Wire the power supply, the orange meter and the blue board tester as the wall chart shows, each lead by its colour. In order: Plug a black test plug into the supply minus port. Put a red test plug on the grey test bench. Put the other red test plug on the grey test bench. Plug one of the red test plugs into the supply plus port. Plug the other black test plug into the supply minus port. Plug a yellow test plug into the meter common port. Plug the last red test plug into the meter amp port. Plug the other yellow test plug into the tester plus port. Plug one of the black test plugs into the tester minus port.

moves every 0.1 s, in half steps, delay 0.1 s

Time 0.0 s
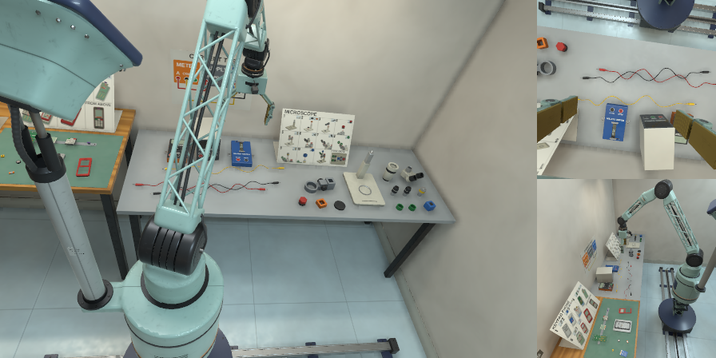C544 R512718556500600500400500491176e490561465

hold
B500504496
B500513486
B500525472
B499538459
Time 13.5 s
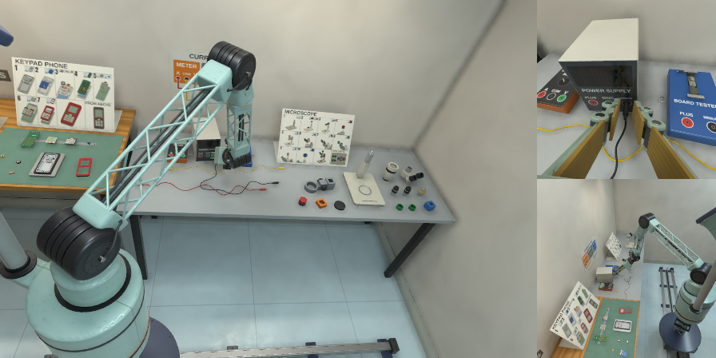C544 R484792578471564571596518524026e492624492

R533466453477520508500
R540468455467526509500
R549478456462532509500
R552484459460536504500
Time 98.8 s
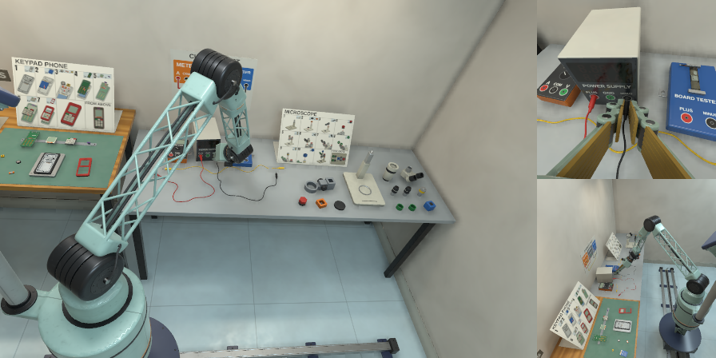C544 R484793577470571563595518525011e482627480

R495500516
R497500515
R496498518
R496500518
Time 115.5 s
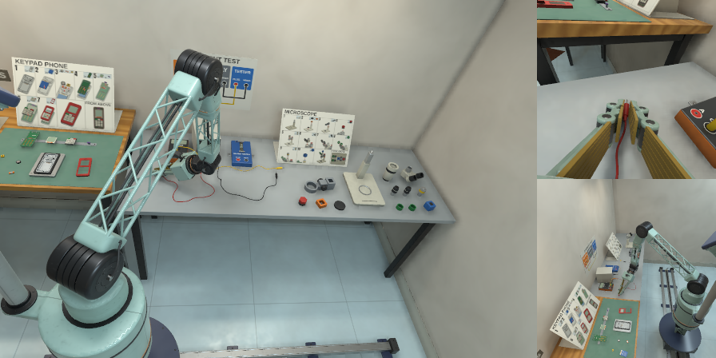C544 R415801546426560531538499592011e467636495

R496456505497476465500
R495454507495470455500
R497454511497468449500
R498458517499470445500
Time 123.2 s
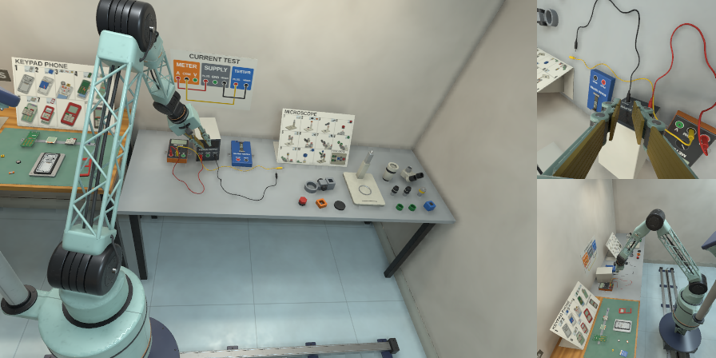C544 R470766568542584534417551477026e425598472

R598514516474464482500
R598514516472464483500
R596512515474462482500
R597514514475462484500
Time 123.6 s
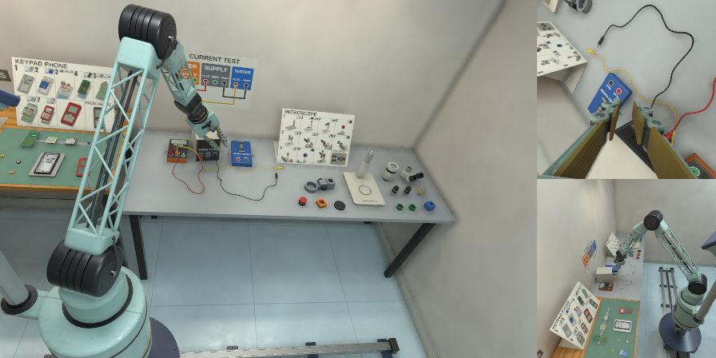C544 R490769572544585529433552446026e437603477

R598514516476460486500
R598514516476460486500
R597516514476460486500
R596516515476460486500
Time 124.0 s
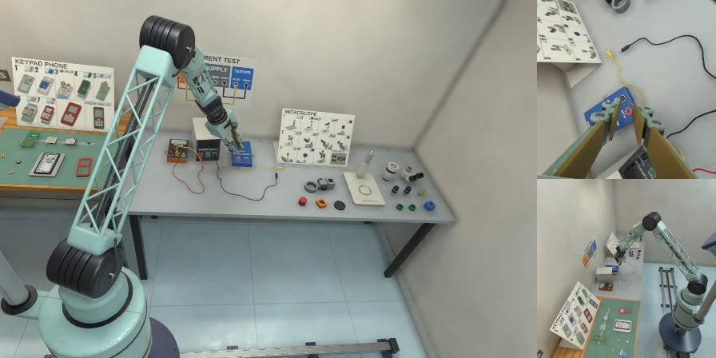C544 R508771575544586525454545424026e449610480

R598518516477458488500
R598518516477458488500
R597520514479458487500
R596520515480456488500
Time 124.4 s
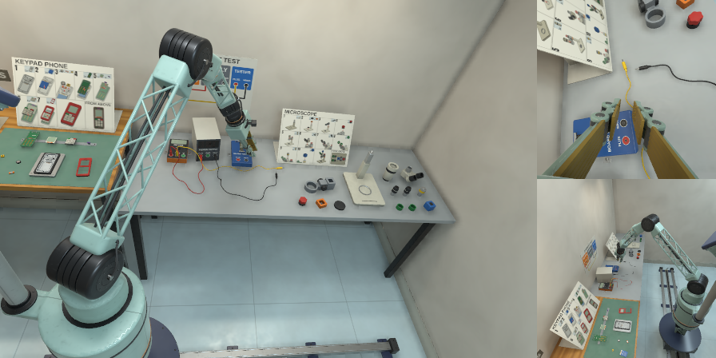C544 R530776578543588522486530406026e461618483

R597524514480456488500
R595526514480456488500
R587530513482456489500
R580532512482456489500
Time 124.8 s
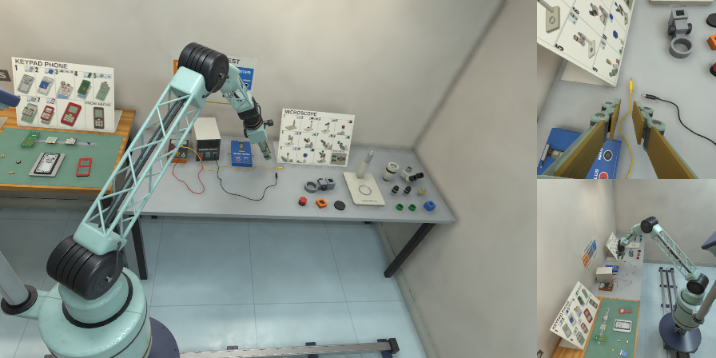C544 R550781581542588520518514403026e473628486

R560534510486462492500
R539534508490472494500
R518522504495482496500
R506514503498492497500
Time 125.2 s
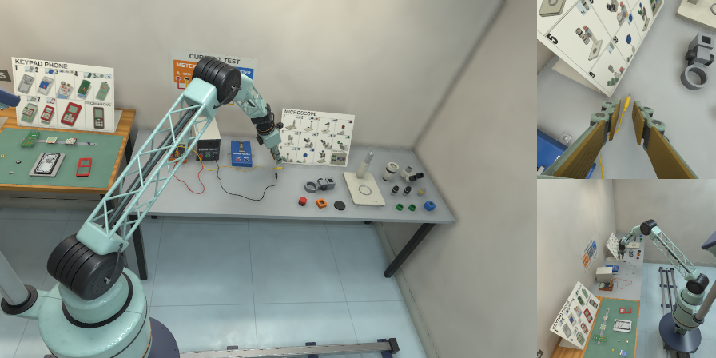C544 R563788583540589521544502410026e483637487

R502504499
hold
hold
hold
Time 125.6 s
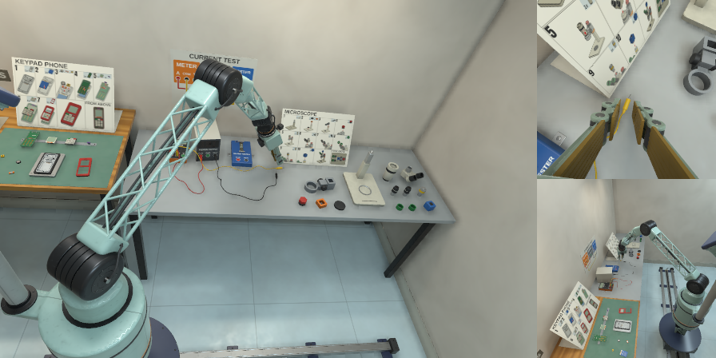C544 R564790584540589521547500412026e483638488

hold
R498502501502506495500
R494504501503512489500
R490504503505514484500
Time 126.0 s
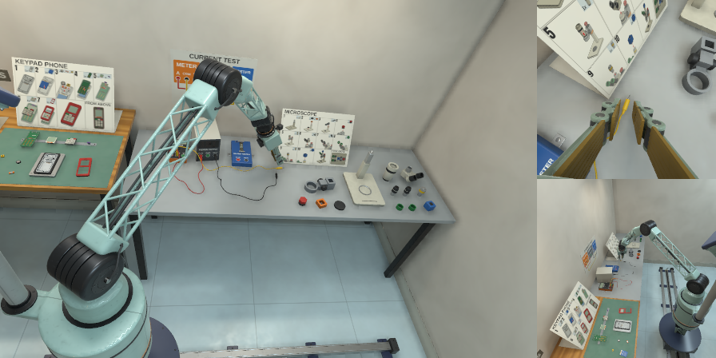C544 R564790583543588521545500410026e483638488

R492504502505516481500
R493504504504516479500
R493506504505516476500
R491504505507516476500
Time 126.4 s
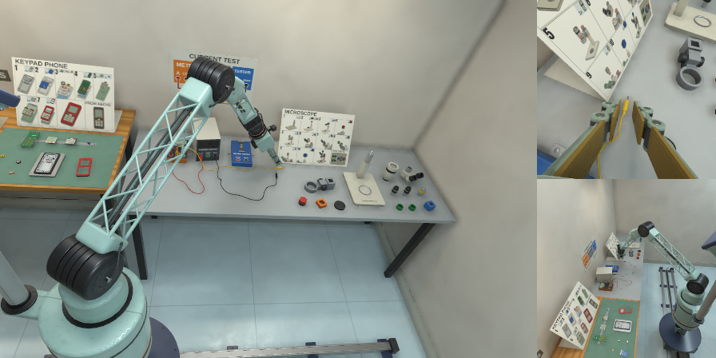C544 R562791584553582520536499407026e477639492

R490506503508514473500
R491504505509512475500
R495504503508510477500
R498504501505506484500
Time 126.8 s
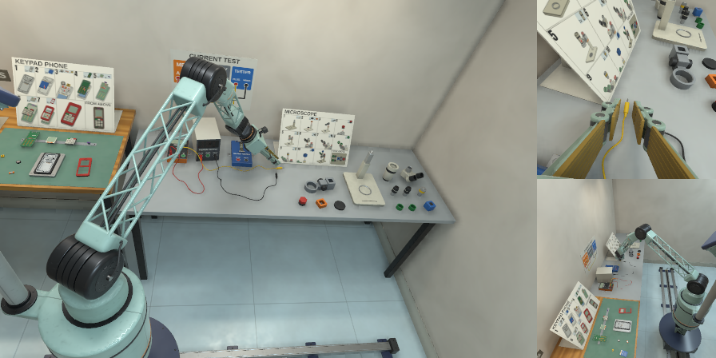C544 R560792584569570519526500403026e471643498

R498504501
hold
hold
hold
R510520501502500499500
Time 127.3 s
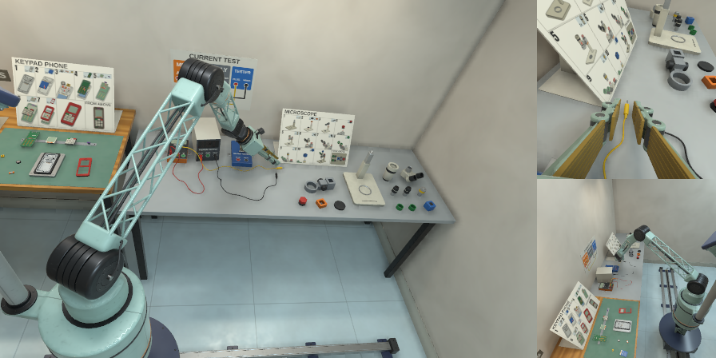C544 R560792585573566518524500403026e469645500

R522538502
R526546501
R522536502
R513522502
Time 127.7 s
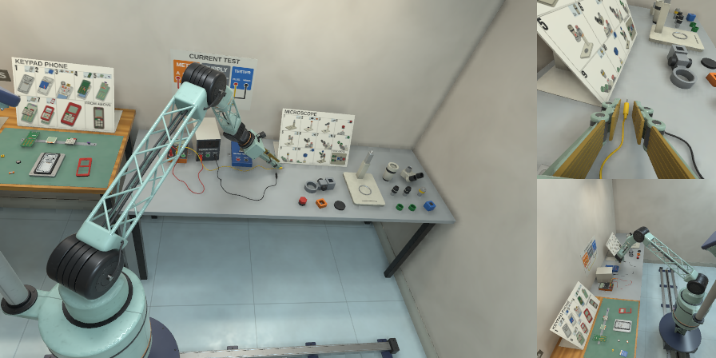C544 R564798585573566518524500403026e472651502

R507518501
R503506501
R503502501
hold
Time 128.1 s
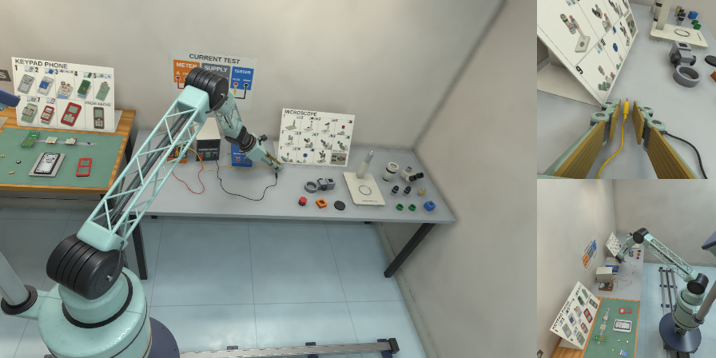C544 R565802585573566519524500403026e473654503

R501500502500500500474
hold
hold
hold
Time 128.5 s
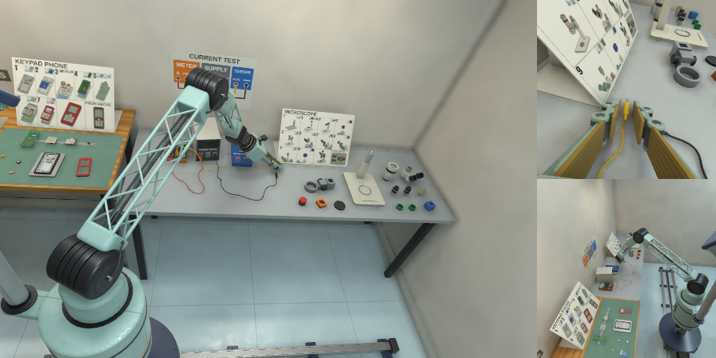C544 R566802585573566519524500403022e473654503

hold
hold
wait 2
R500492500
R500482500501502502500
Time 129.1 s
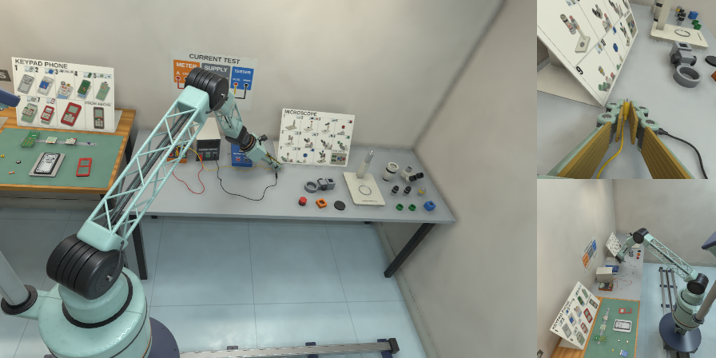C544 R566802585573566519524500403010e473654503

R499462498503506510500
R497450499507512521500
R486450499509516529500
R475460500511518535500
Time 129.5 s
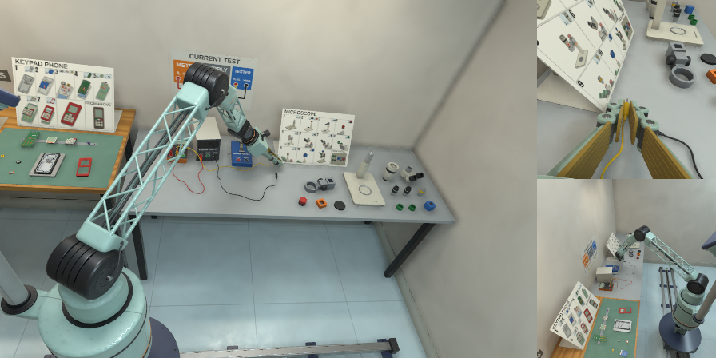C544 R565794585569571517518506402010e473648500

R466470501511520535500
R463474500513520536500
R459480500513520536500
R458482498514520538500
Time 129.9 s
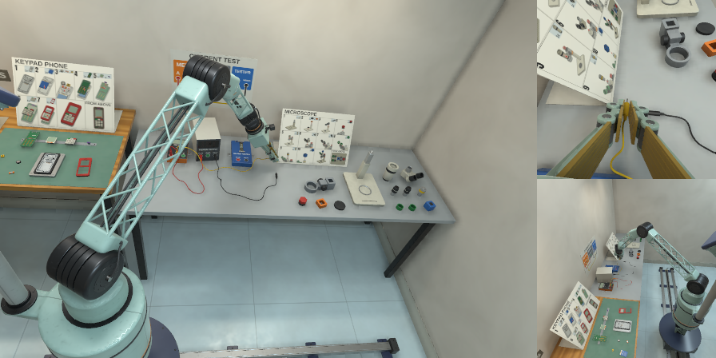C544 R558788585553583515501517401010e474639494

R453486499514520541500
R452486500514520541500
R449488499514520542500
R448492497516522546500
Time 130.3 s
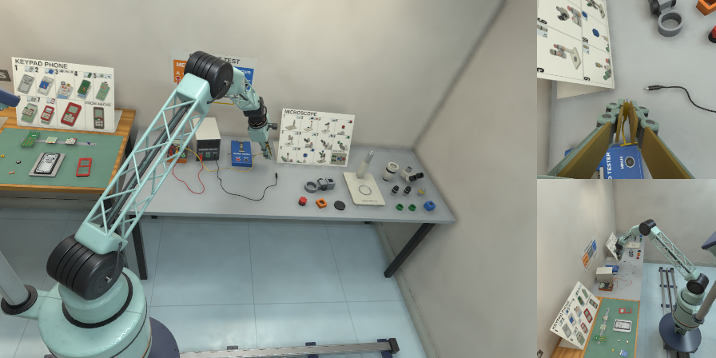C544 R548784585533593517481524405010e476634489

R445492496517524548500
R443490497518524549500
R443492497517524550500
R442496496518524552500
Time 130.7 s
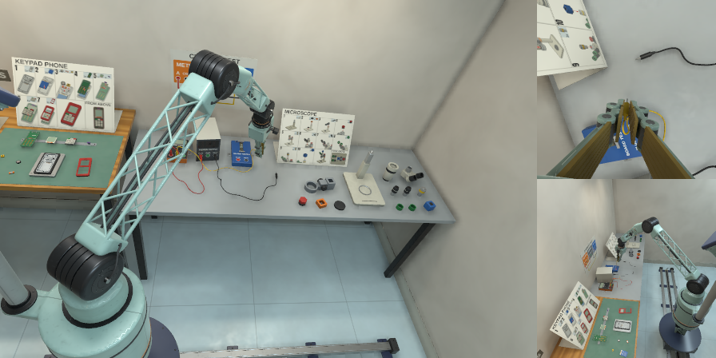C544 R537782584509597524457526413010e480630484

R442500496519524551500
R441500496521524550500
R442504496518524549500
R444508495518524549500
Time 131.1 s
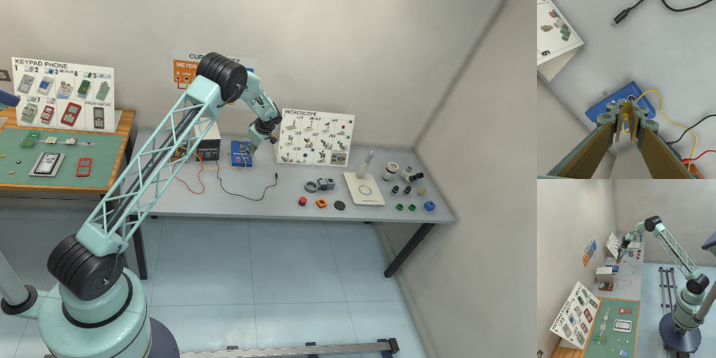C544 R526782584487593535437519425010e486628479

R451516495519522547500
R463522495518520540500
R480526497513516532500
R494524497508510523500
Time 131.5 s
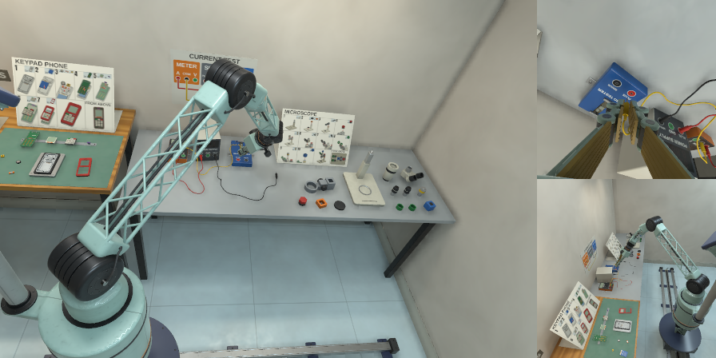C544 R515785583467580550420505440010e493631476

R498516497505504513500
hold
hold
R500500500
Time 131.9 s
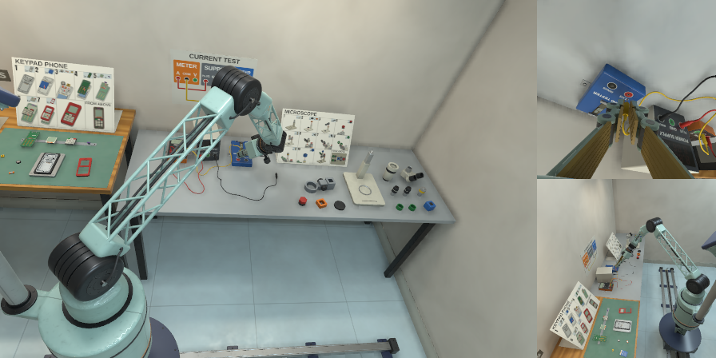C544 R515788582462575554419500442010e498636476

hold
hold
R500502500
R499506498
R498510497
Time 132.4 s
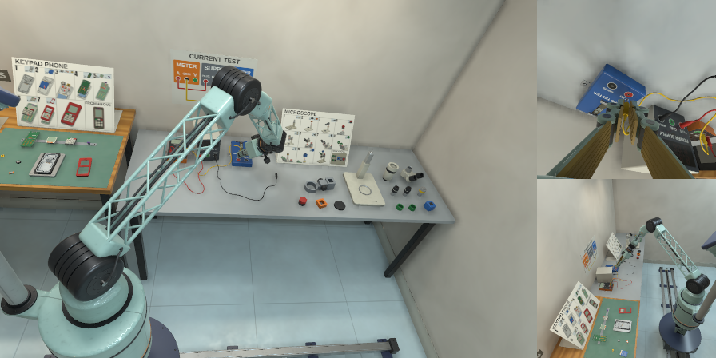C544 R515788582462575554419500442010e498636476

R498512497503500501500
R499512498
R500512500
R500512500
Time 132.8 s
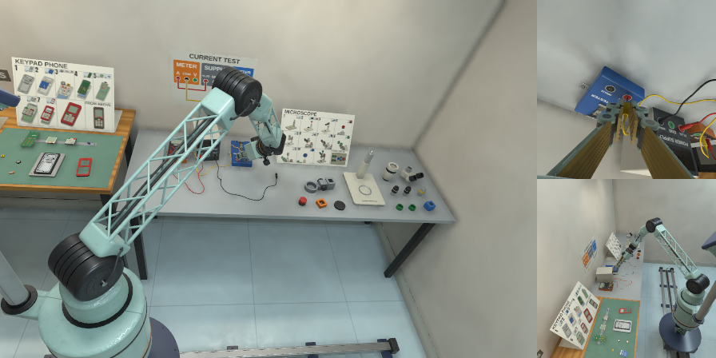C544 R515790582462575554419501442010e499637476

R500512500
R500514500
R500516500
R500518500
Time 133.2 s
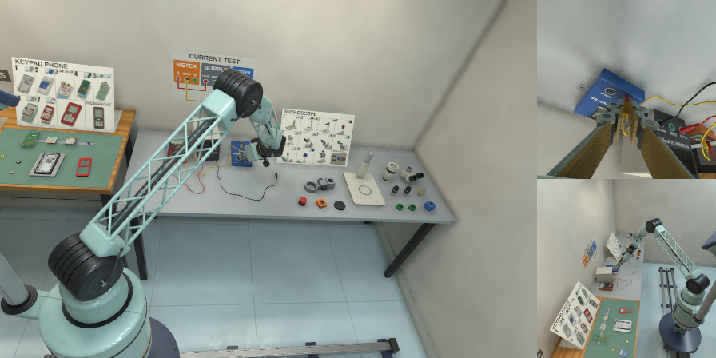C544 R515792582461574555419500442010e500639477

R500518500
R500522500
R498518501
R498506501
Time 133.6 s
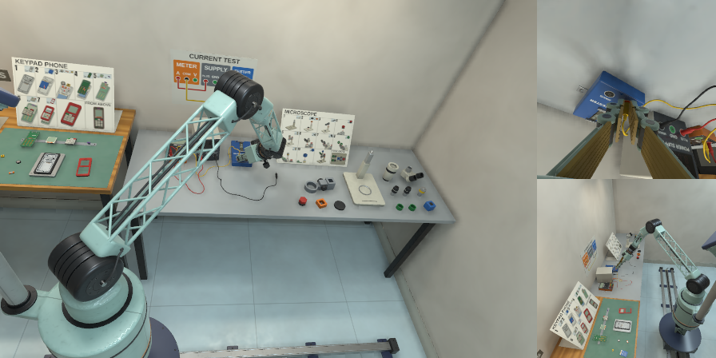C544 R515793582461574555419501442010e501640477

R498504501
hold
hold
R500500500
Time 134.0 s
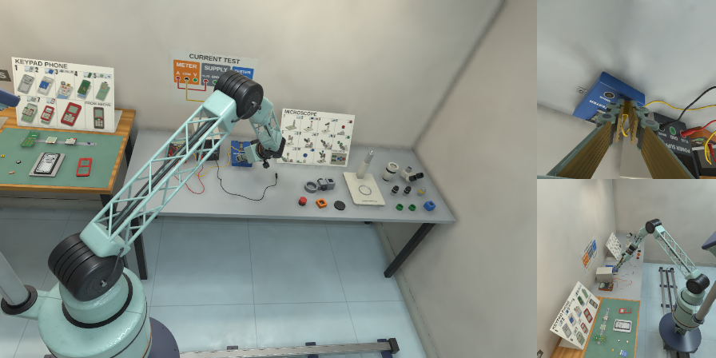C544 R515794582462574555419501442010e500640478

R500498500497500499515
hold
hold
hold
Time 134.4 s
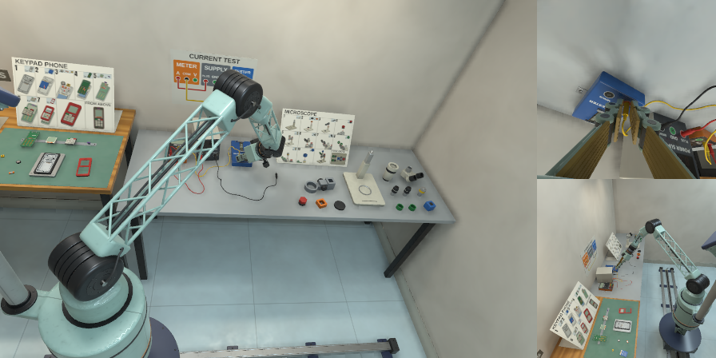C544 R515794582462575554419500442021e500640478

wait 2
R501498497
R503494494500502500500
R508486489499508503500
R510480485498514508500
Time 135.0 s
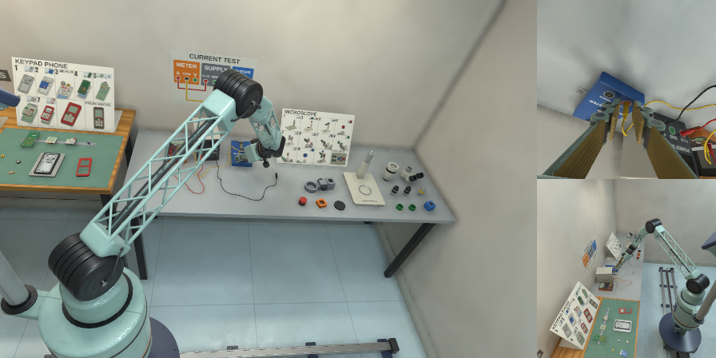C544 R515793581462575554418500442026e500639477

R511476482493526516500
R513476482488536523500
R517478481486544528500
R522484481485546531500
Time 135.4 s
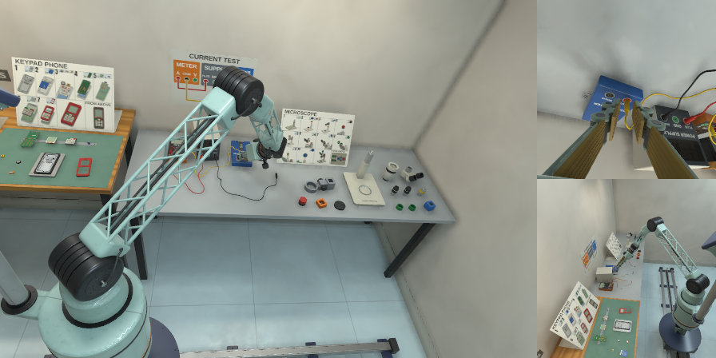C544 R517789578465574557410489458026e500634473

R523486480485544531500
R524486482487544530500
R524488482487544530500
R527492483488546532500
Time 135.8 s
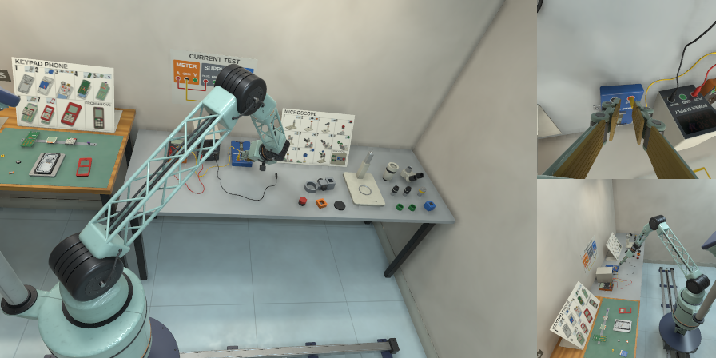C544 R522785574468573561406466492026e501630469

R530494483488544532500
R528496484488544532500
R529496486491544533500
R529498486491544533500
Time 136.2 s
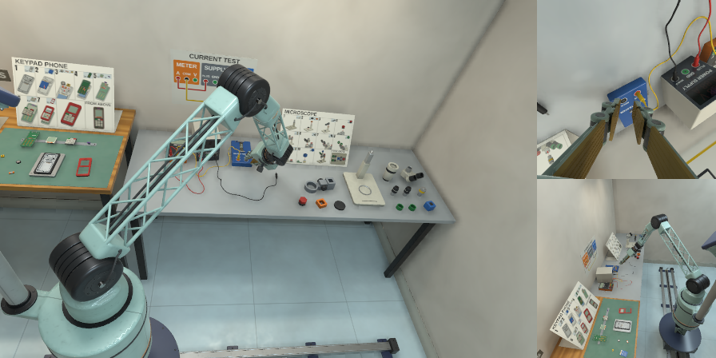C544 R528784571472571564420446525026e503629465

R531500485491544533500
R529500486491542533500
R531502485492542534500
R532502487492544534500
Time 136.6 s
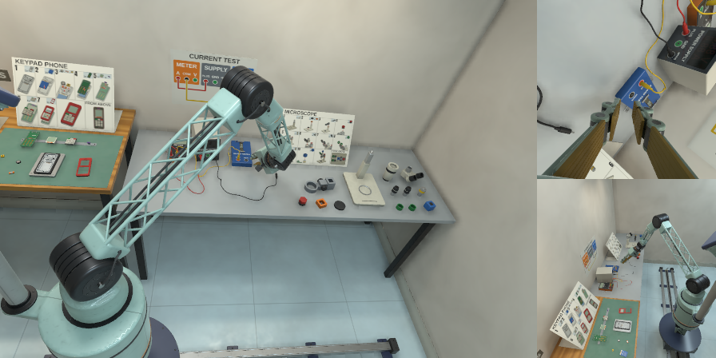C544 R533784568476570567443433548026e506628462

R530502488493544536500
R528502489494542535500
R531506490494542535500
R531504490494542535500
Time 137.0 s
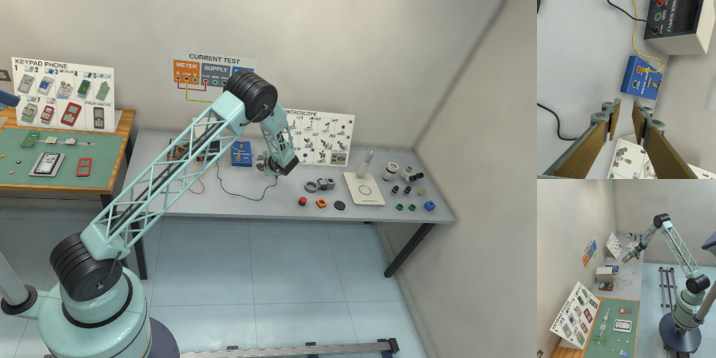C544 R540784565479568571480427565026e509629460

R533504489494542535500
R532506487495542537500
R530506488497540536500
R531506490497540536500
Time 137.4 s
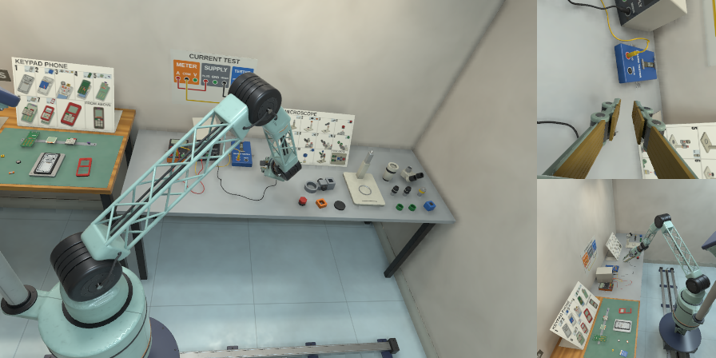C544 R547785563484566574526431568026e512630458

R531506490497540536500
R531506490498542538500
R529506491498540538500
R529506491500540537500
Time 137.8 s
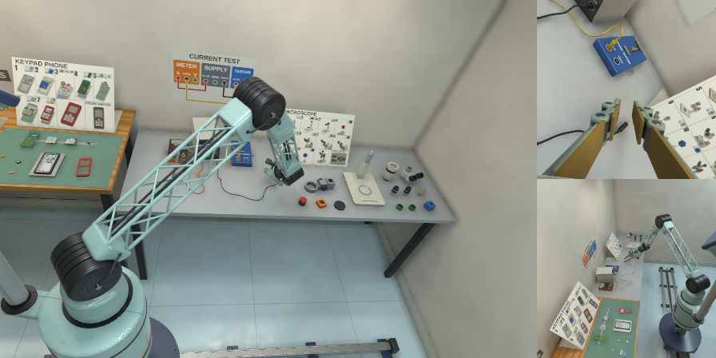C544 R554787561488564576561444556026e515632456

R532510491501540538500
R530510492501540538500
R531512494501538538500
R528514496501538538500
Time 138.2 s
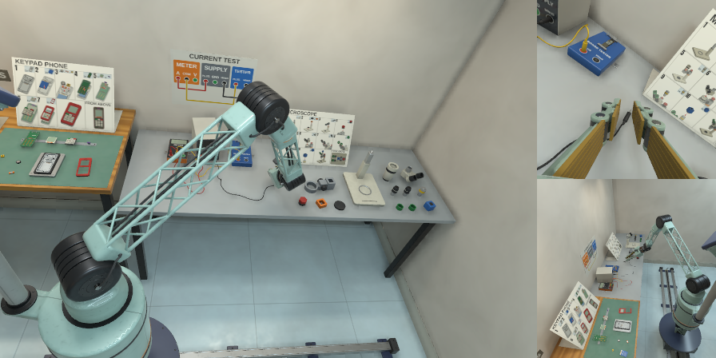C544 R560788559493562578588466534026e518635455

R523516501503536537500
R516516505502532533500
R508514507502522524500
R504512507502514515500
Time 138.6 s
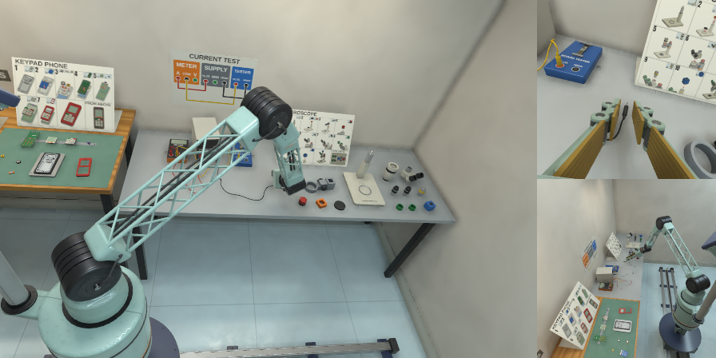C544 R565791559496560580599492510026e521638455

R500506504502508508500
R499502503
R498500501500500500500
hold
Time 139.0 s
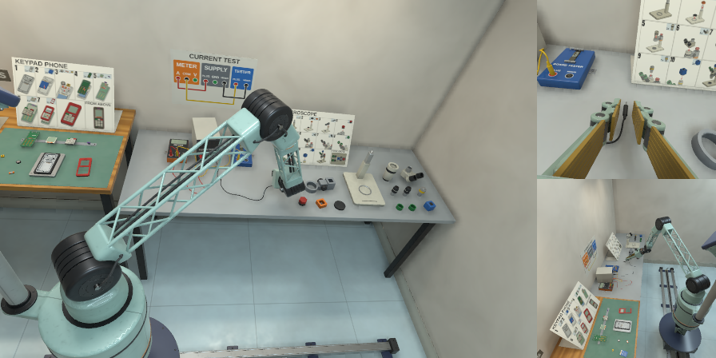C544 R565793560497558581600500503026e522640456

hold
hold
R501518511
R501534522
R499542528
